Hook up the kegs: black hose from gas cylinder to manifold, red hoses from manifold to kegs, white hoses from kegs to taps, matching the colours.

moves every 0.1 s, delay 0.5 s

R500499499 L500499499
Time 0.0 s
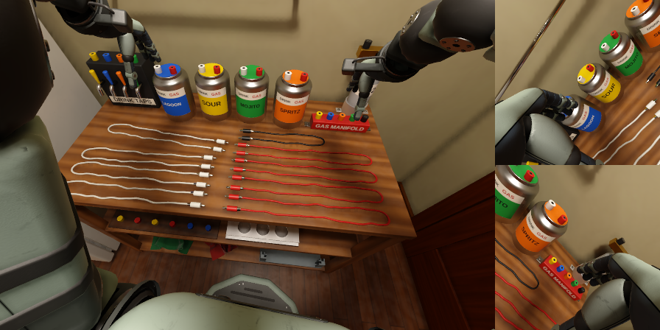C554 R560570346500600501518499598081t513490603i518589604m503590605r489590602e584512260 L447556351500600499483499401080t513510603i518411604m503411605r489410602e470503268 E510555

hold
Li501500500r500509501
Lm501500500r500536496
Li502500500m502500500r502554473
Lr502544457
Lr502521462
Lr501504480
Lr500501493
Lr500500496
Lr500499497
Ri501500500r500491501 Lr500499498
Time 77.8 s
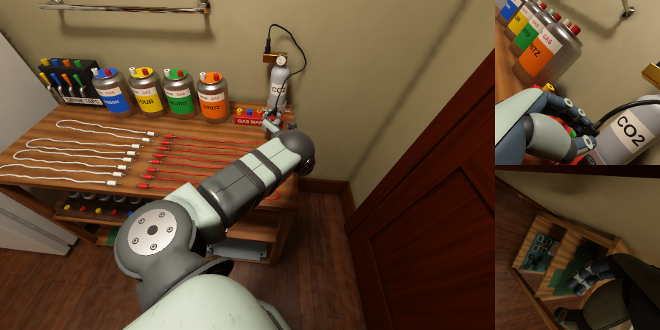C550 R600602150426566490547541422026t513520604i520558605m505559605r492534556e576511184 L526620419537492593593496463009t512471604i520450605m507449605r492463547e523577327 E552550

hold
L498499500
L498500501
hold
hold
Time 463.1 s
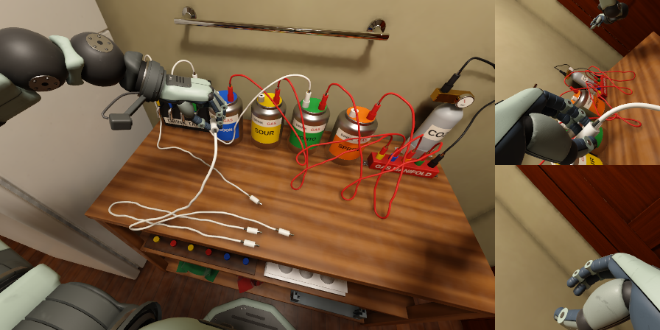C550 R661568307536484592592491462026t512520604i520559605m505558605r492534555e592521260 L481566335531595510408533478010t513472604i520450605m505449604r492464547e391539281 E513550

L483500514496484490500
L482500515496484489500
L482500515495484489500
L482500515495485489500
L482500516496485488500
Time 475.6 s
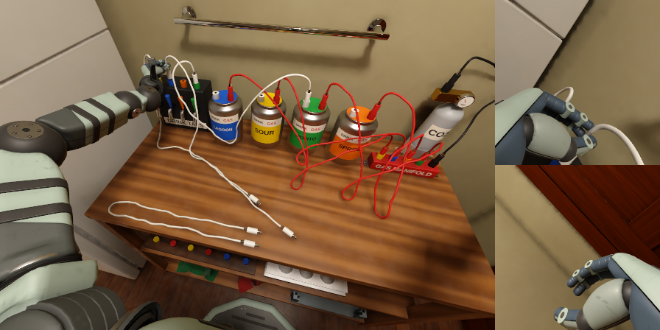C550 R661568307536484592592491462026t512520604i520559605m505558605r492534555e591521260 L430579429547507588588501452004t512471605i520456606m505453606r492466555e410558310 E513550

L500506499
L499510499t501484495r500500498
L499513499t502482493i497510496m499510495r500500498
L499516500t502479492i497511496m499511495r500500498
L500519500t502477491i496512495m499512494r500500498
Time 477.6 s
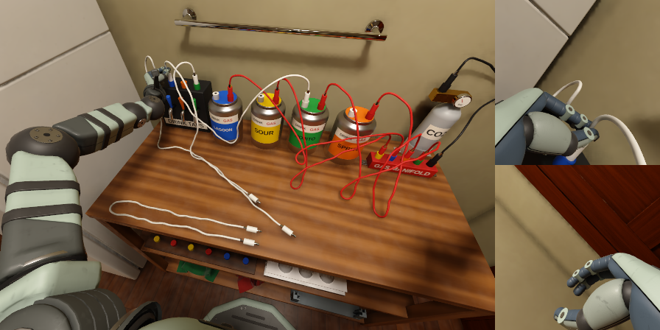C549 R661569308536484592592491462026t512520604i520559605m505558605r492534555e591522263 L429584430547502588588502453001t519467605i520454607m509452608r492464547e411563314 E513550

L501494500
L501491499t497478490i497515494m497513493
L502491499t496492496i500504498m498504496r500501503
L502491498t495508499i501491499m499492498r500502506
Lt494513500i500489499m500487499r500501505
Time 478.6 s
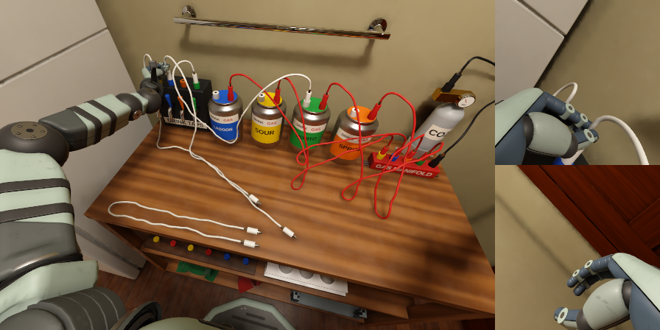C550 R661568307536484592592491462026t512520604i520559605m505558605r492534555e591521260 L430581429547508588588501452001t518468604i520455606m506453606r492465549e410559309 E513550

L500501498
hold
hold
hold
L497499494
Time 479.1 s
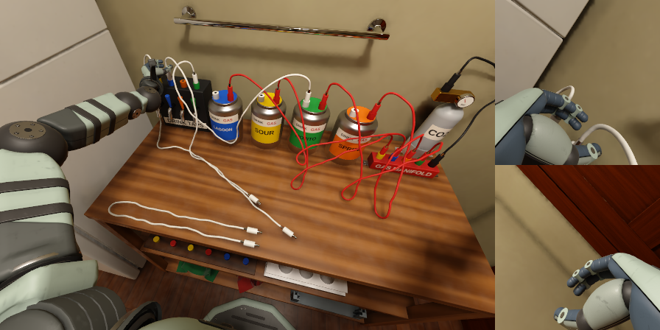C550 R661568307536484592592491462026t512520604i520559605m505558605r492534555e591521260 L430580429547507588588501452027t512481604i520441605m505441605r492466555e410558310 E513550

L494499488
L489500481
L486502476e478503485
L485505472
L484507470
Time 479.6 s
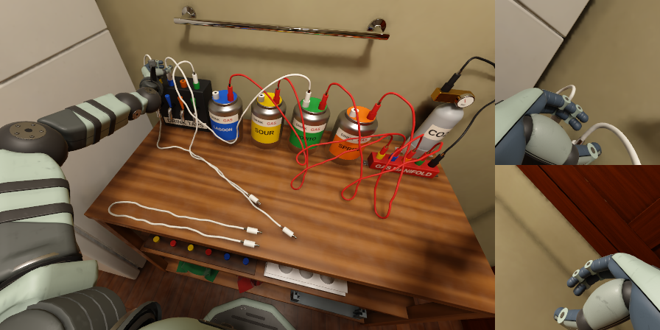C550 R661568307536484592592491462026t512520604i520559605m505558605r492534555e591521260 L430580429547507588588501452026t513480604i520441605m505441605r492466555e410559310 E513550

L486508472
L489507478
L494503487
hold
hold
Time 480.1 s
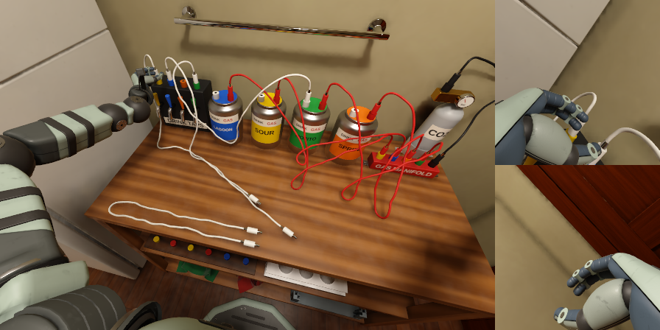C550 R661568307536484592592491462026t512520604i520559605m505558605r492534555e591521260 L424582418547507588588501452026t513480604i520441605m505441605r492466555e400559302 E513550

hold
hold
hold
L500498499
hold
hold
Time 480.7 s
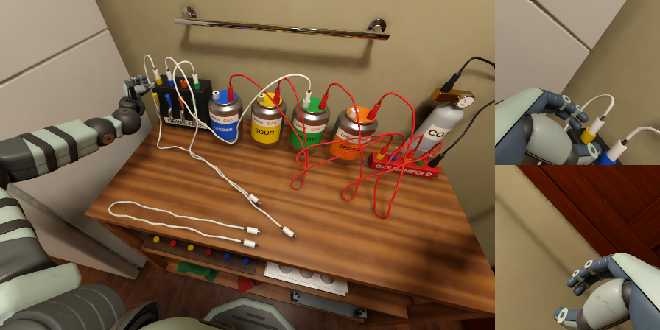C550 R661568307536484592592491462026t512520604i520559605m505558605r492534555e591521260 L420584411548507588588501452026t513480604i520441605m505441605r492466555e393560295 E513550

hold
L495496489
L489493478
L483490465500499500500
L484488458498498499500
L497490455494496497500
L512492457491493495500
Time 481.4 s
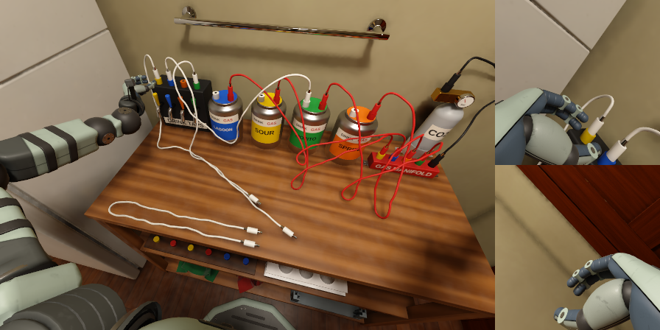C550 R661568307536484592592491462026t512520604i520559605m505558605r492534555e591521260 L420584410548507588588501452026t513480604i520441605m505441605r492466555e393560295 E513550

L521494464489492495500
L523495473490493495500
L522497478490493496500
L521498480491492496500
L522496480491492496500
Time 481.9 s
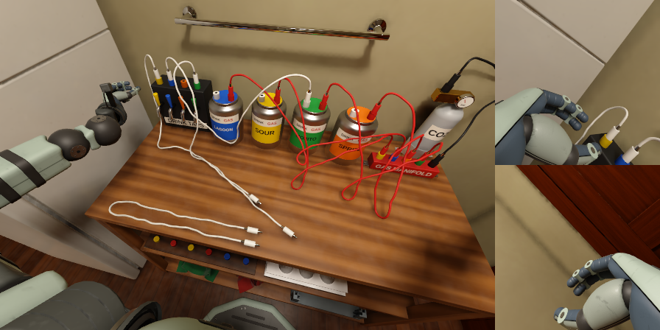C550 R661568307536484592592491462026t512520604i520559605m505558605r492534555e592521260 L415579392544511589590496456026t513480604i520441605m505441605r492466555e382567279 E513550

L524497481491493495500e537451529
L525497480490492495500e547435518
L527496476488490495500e560423507
L529494471486488495500e566430499
L533495469486487494500e565444493
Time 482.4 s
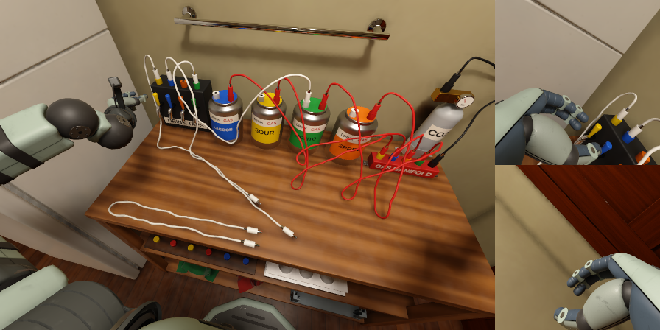C550 R661568307536484592592491462026t512520604i520559605m505558605r492534555e592521260 L425578378533523591594483470026t513480604i520441605m505441605r492466555e385557283 E513550

L534497469485487493500e561455487
L534498470485488493500e557463482
L535498470485489493500e553470478
L535498469485489493500e550477476
L534498469484489493500e541485481
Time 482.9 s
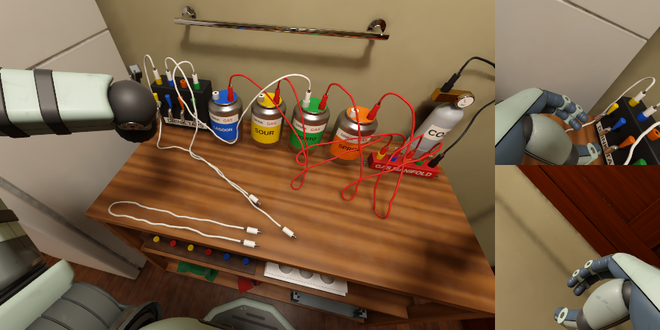C550 R661569307536484592592491462026t512520604i520559605m505558605r492534555e591521260 L438576366521539590595471491026t513480604i520441605m505441605r492466555e410524290 E513550

L533498470484489493500
L534498470484489493500
L534499470485488493500e529498493
L533499470485488493500e529498491
L533499469485489493500
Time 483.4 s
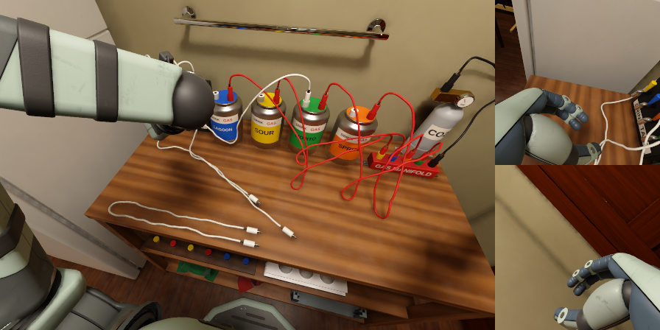C550 R661569307536484592592491462026t512520604i520559605m505558605r492534555e591521261 L455576350507559580590461520026t513480604i520441605m505441605r492466555e439506280 E513550

L532501470485489493500
L529505472485488493500e521504501
L527509475485488493500e517505505
L525514477486489493500e509508515
L522521479486489493500
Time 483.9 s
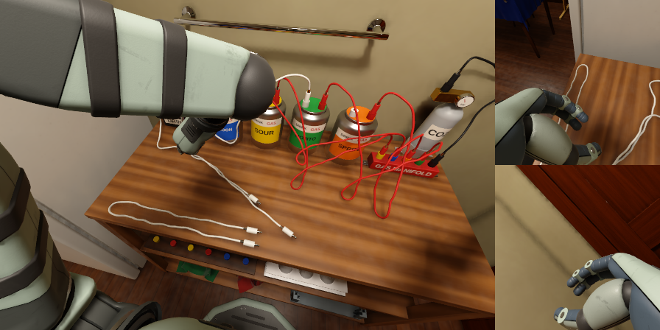C550 R661569307536484592592491462026t512520604i520559605m505558605r492534555e591521261 L473576334500578562578460549026t513480604i520441605m505441605r492466555e454503274 E513550

L519528482485488493500
L516535486485488493500
L512543489485489493500
L509549491486489493500
L507552493486489493500
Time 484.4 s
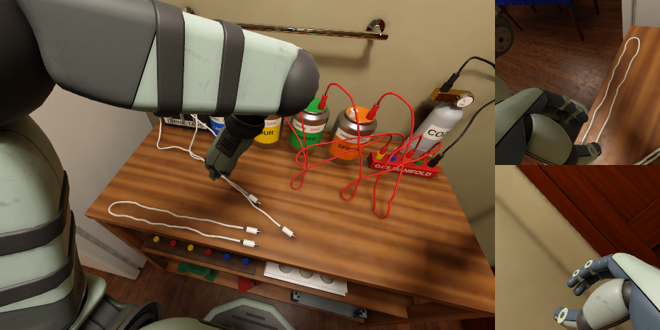C550 R661569307536484592592491462026t512520604i520559605m505558605r492534555e591521261 L488581320500592540560468573026t513480604i520441605m505441605r492466555e463505277 E513550

L506552494487489493500
L505548495488490494500
L504540495490491495500
L503531496492494496500
L502522497495496497500
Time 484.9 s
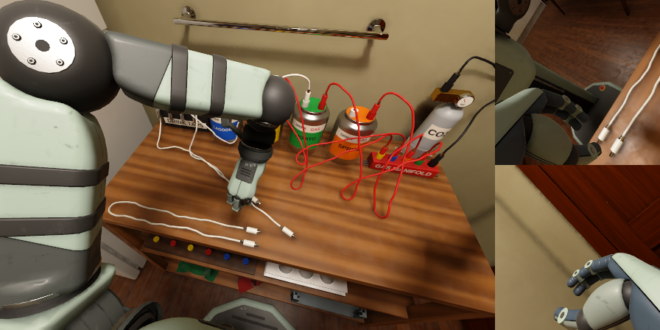C550 R661569307536484592592491462026t512520604i520559605m505558605r492534555e591521260 L496603313505599515540484590026t513480604i520441605m505441605r492466555e456519299 E513550

L500511498
L499502499499499499500
L499499499
hold
L500503499501500501500
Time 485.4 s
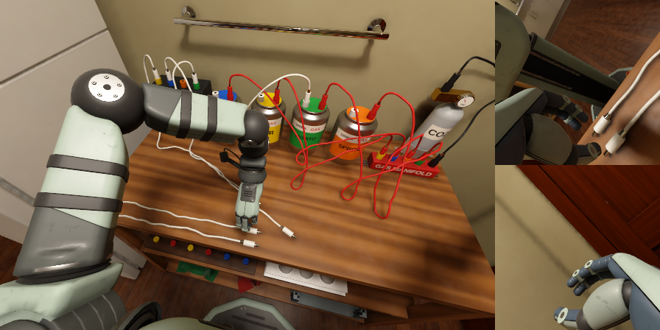C550 R661569307536484592592491462026t512520604i520559605m505558605r492534555e591521260 L499624310512599498525499597026t513480604i520441605m505441605r492466555e450540315 E513550

L502512499501500504500
L504523498502499506500
L505530498502499506500
L503529499501500504500
L500521500
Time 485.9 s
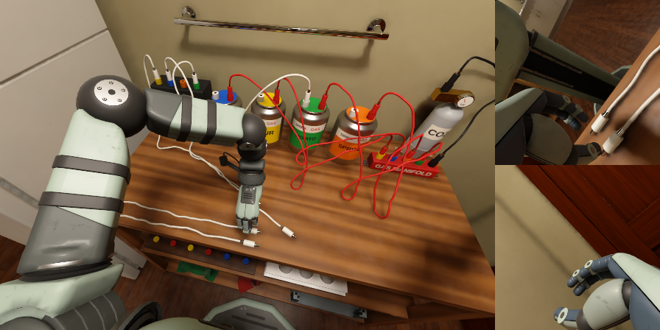C550 R661569307536484592592491462026t512520604i520559605m505558605r492534555e591521260 L500626310514599496523500597026t513480604i520441605m505441605r492466555e450543316 E513550

L499514499
L499506499
hold
hold
L499502499
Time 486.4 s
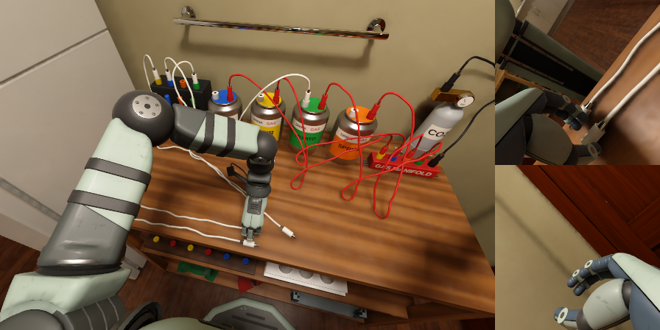C550 R661569307536484592592491462026t512520604i520559605m505558605r492534555e591521260 L501638309505600498523500597026t513480604i520441605m505441605r492466555e457550318 E513550

L499504499t500499500i500501500m500501500
Lt500495500i500504500m500504500
hold
Lm500504500
Lt500495500i500504500m500504500
Lt500495500i500505500m500504500
Lt500495500m500504500
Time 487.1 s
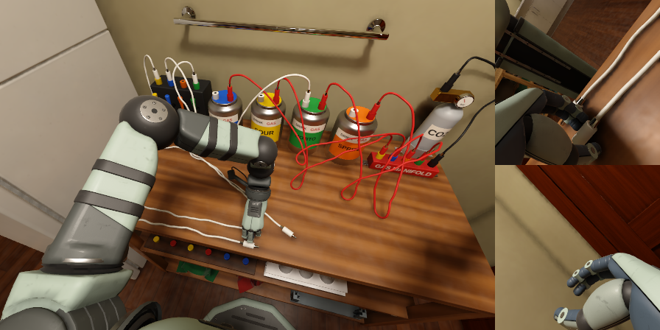C550 R661569307536484592592491462026t512520604i520559605m505558605r492534555e591521260 L502641309505600499523500597026t513480604i520442605m505442605r492466555e459553319 E513550

Lt500495500i499506500m500505500
Lt500500499i499506500m500499500
Li499507500m500499500
Lt500500499i500508499
Li500509499
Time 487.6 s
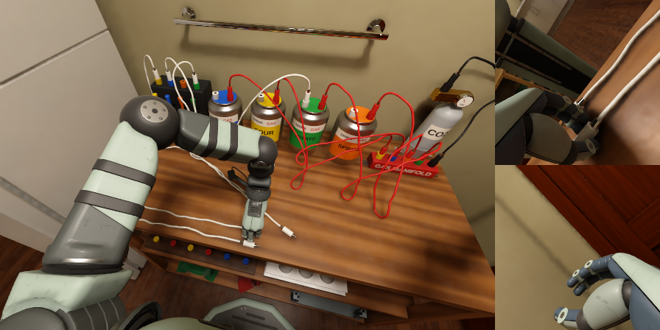C550 R661569307536484592592491462026t512520604i520559605m505558605r492534555e591521261 L502641309505600498523501597016t513475605i521443606m505448605r492466555e459553319 E513550

Lt500501500i500510498
Li499510499
hold
Lt501492498i498507497m500504498
Lt502484496i497509496m499508497r500500498
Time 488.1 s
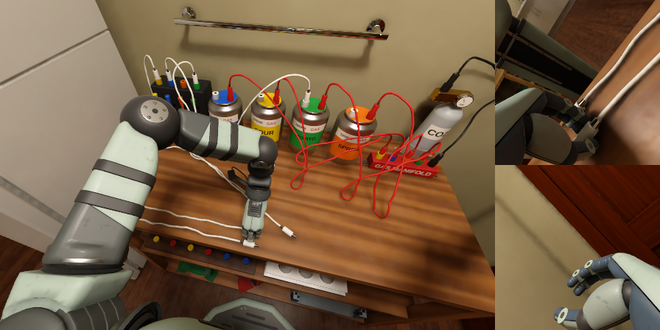C550 R661569307536484592592491462026t512520604i520559605m505558605r492534555e591521261 L502641309505600498523501597015t513475604i521446607m505448606r492466555e459553319 E513550

Lt502479493i497512494m499510496
L499504502t502482494i497513495r500500497
L499500501t502482493
L499495501r500500498
L499487500r500500498
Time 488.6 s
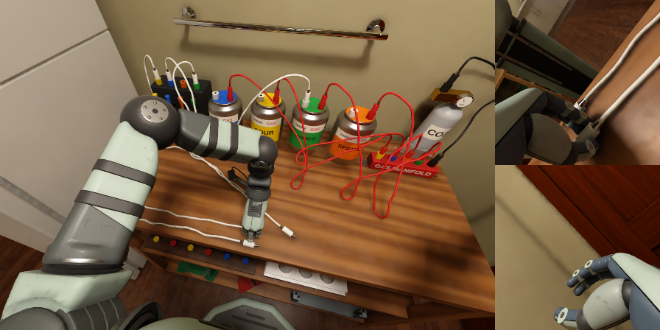C550 R661569308536484592592491462026t512520604i520559605m505558605r492534555e591521261 L502641309505600498523501597012t513475604i521450607m505449605r492466555e459553319 E513550

L499479499
L499477498r500500498
L499479498
L499487499t501482493r500500498
hold
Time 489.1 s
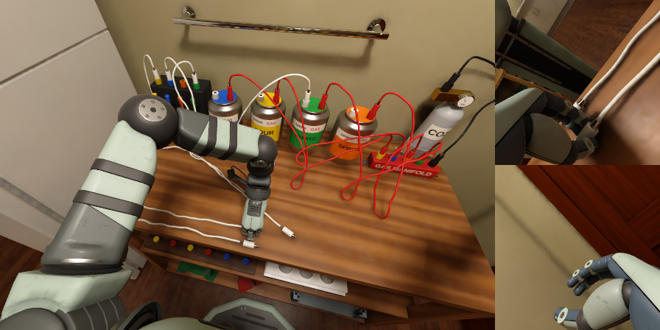C550 R661569307536484592592491462026t512520604i520559605m505558605r492534555e591521260 L501640309505600498523501597010t513473604i520451606m505450605r492466552e458552318 E513550

hold
Lr500499499
hold
hold
hold
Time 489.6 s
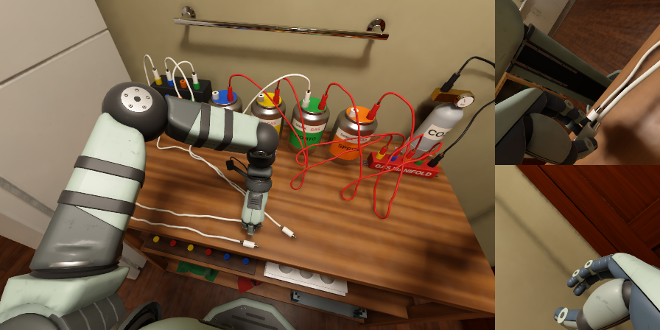C550 R661568307536484592592491462026t512520604i520559605m505558605r492534555e591521260 L501631309505600499523500597010t512474604i520451606m505450605r492466549e456546317 E513550

L499501500r500499499
hold
L499500499
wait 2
L498488499502501501500t502479492i498513495m500509495e501495498
L498475498504503502500m500510495
L498462496507506503500t502478492
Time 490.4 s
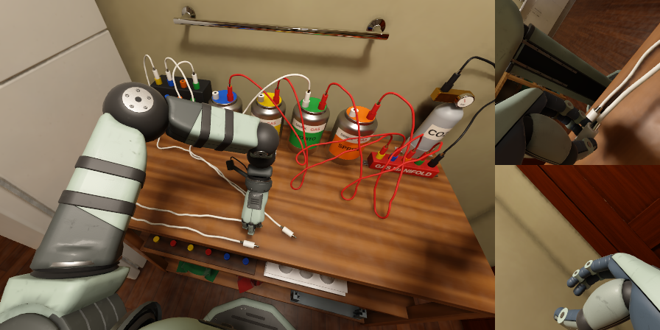C550 R661569307536484592592491462026t512520604i520559605m505558605r492534555e591521260 L501631309505600499523500597010t512474604i520451606m505450605r492464547e457546317 E513550

L498453495508508503500t503478492
L497446495509509504500
L497444496509509504500
L497443496510509504500e515453456
L497444496510509504500e518454447
L495444497510509505500e522458438
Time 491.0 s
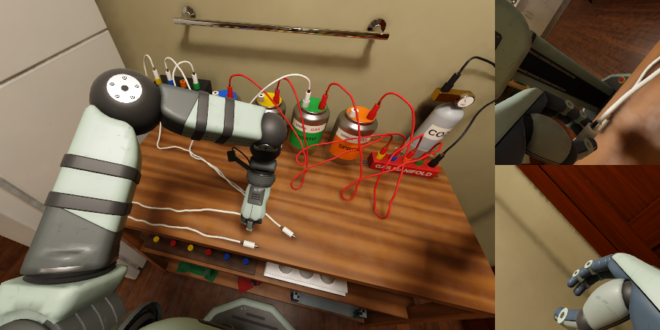C550 R661569307536484592592491462026t512520604i520559605m505558605r492534555e591521260 L501620309502600506529494596010t511474604i520452606m506450604r492464547e457540314 E513550

L492446500511510505500e527465431
L485454508512512505500e525476435
L477465517514513506500e518485447
L469478526514513506500
L465489532514513506500
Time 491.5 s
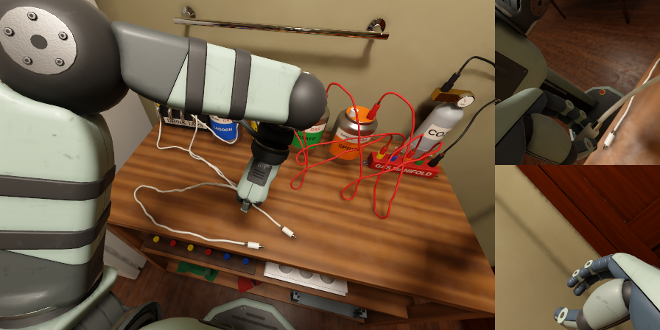C550 R661568307536484592592491462026t512520604i520559605m505558605r492534555e591521260 L500590308498597523544481587010t512474604i520452606m506450604r492464547e462516294 E513550

L462495536514513506500
L463498536515512506500
L463498535515512506500
L462498535515513506500
L461498536515513506500e474499510
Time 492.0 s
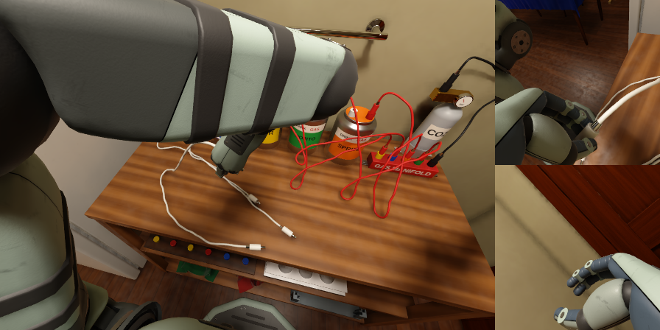C550 R661569307536484592592491462026t512520604i520559605m505558605r492534555e591521261 L489572318496589545564468570010t512474604i520452606m506450604r492464547e470504266 E513550

L461498537515513506500e472500512
L461499537515513506500
L461499537515513506500
L461498536514512506500
L461498536515512506500t504477491
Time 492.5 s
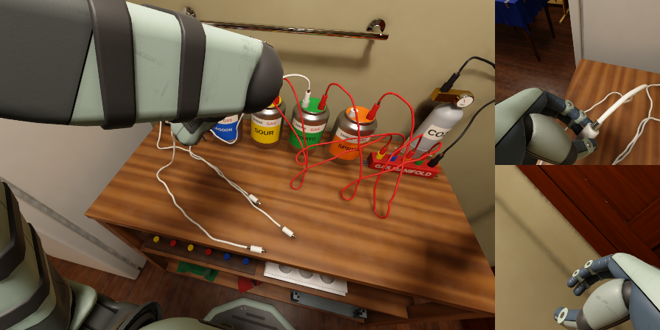C550 R661569307536484592592491462026t512520604i520559605m505558605r492534555e591521261 L470570337500575566581461543010t512474604i520452606m506450604r492464547e460501266 E513550

L461498537515513506500
L462499537515513506500
L465500538515513506500
L471501539515513506500
L479503540515513506500
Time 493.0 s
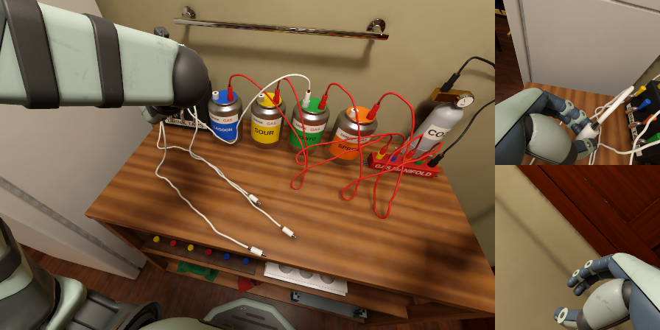C550 R661569307536484592592491462026t512520604i520559605m505558605r492534555e591521261 L451568358510557582592464513010t512474604i520452606m506450604r492464547e446501271 E513550

L486505540514513506500
L490507540514513506500
L492507541515513506500
L493508542515513505500
L494509540514513505500
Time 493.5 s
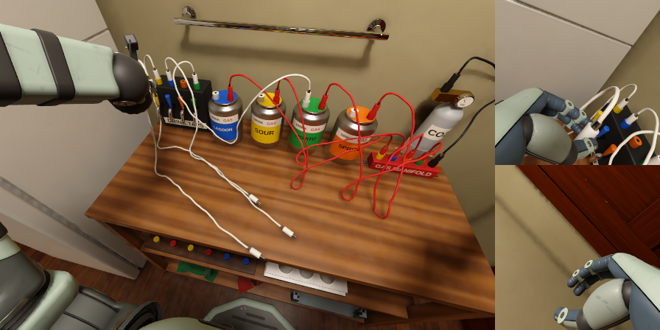C550 R661568307536484592592491462026t512520604i520559605m505558605r492534555e591521261 L435568378526537589595474482010t512474604i521451606m506450604r492464547e430507278 E513550

L496516535512511505500
L500522527509508504500
L503524517
L504520509502502500500
L503512503
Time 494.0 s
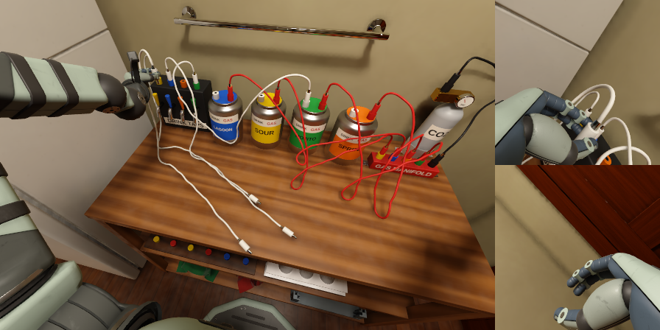C550 R661568307536484592592491462026t512520604i520559605m505558605r492534555e591521260 L431572400544518588590491457010t512474604i521451606m506450604r492464547e420519290 E513550

hold
hold
hold
hold
hold
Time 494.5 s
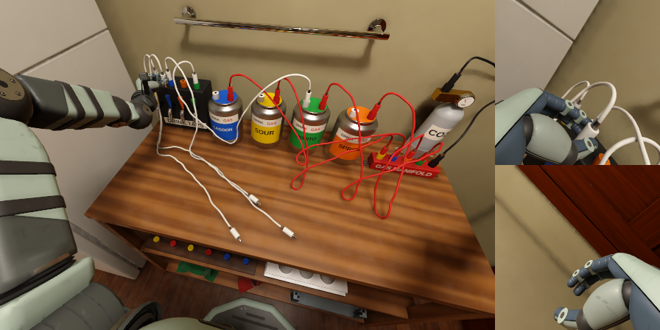C550 R661568307536484592592491462026t512520604i520559605m505558605r492534555e591521260 L432582410552511585585500448010t512474604i521451606m506450604r492464547e420531303 E513550

L501498499
hold
hold
hold
L503500507499499499500
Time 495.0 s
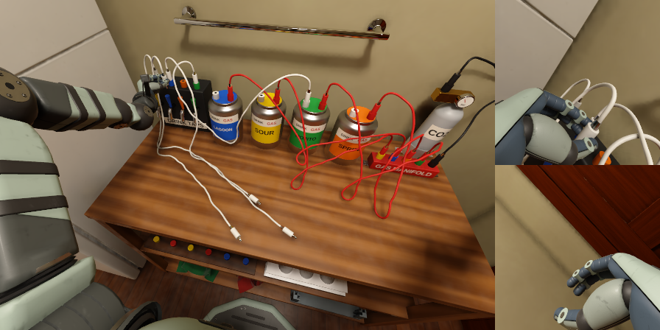C550 R661568307536484592592491462026t512520604i520559605m505558605r492534555e591521260 L432583410552511585585500448010t512474604i521451606m506450604r492464547e421532304 E513550

L508500516497499497500
L513500524
L516499527
L515500524t503477491i497515494m499511495
L513500519
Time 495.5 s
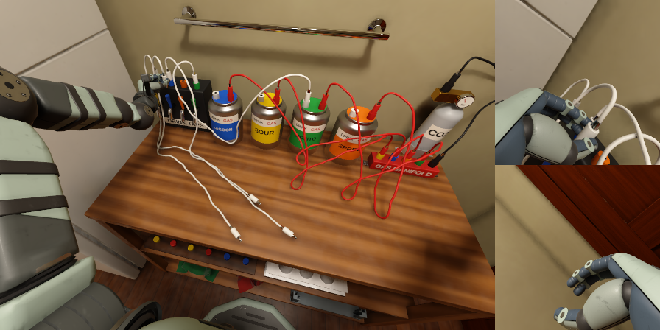C550 R661568307536484592592491462026t512520604i520559605m505558605r492534555e591521260 L432583411552511585585500448010t512474604i521451606m506450604r492464547e421532304 E513550

L508500512
L505501506
L502501502
hold
hold
